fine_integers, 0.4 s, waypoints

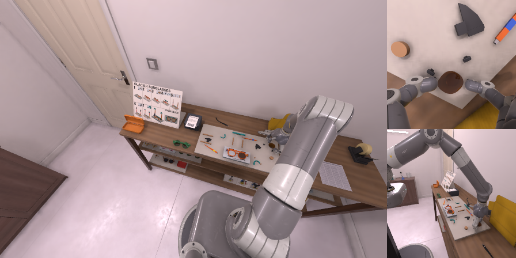R 649 -221 21, 3 2 -100, 84 54 3, 47, tips 0 -37 158, 30 124 157, 0 34 160, -30 123 158. Base. Camera 11 179 869, 58 18 -80, 30 -96 0
64918,-22121,2127,15035,27402,467,4744,0,-3656,15779,3034,12447,15694,0,3418,15992,-3034,12325,15835,0,0,0

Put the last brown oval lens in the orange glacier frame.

64899,-22130,2147,15024,27399,472,4159,0,-3255,15779,3034,12429,15718,0,2918,15992,-3034,12426,15635,-1,0,-3
